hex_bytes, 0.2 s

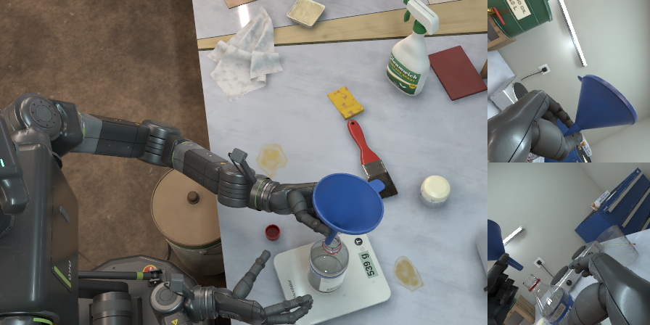R 7 1032 291, 78 4 62, 62 -13 -77, 96, tips 15 -12 123, 21 106 124, 4 107 125, -13 107 122, -28 104 102. L 90 911 341, 41 -29 -87, -90 3 -43, 3, tips 22 -35 124, 16 -60 125, 6 -45 63, -10 -43 56, -22 -42 51. Camera 1231, -6 89 46, 100 7 0

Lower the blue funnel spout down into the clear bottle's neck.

8008008008008008000008008008008008008008008008008008008008008008007D37E87E27E879B95BFFF7ED8077FF7FA80E7F7800800800800800800800800800
